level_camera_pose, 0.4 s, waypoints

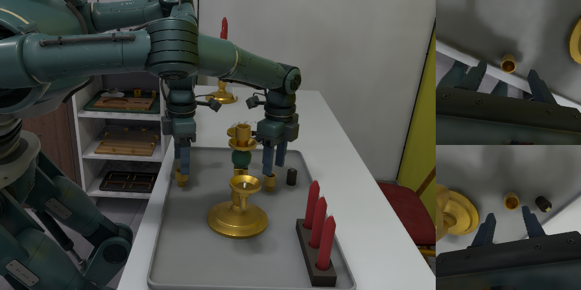R 146 437 858, 0 100 1, 60 0 80, 48. L -71 446 884, 0 100 1, 25 1 -97, 74. Base. Camera 519, 1 41 91, 100 -4 0
R536609465500600501560500580048 L482612471500600501525501403074 B500500500

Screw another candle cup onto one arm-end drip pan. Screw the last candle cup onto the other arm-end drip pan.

R536612468500600501551500586048 L482612471500600500525500403074
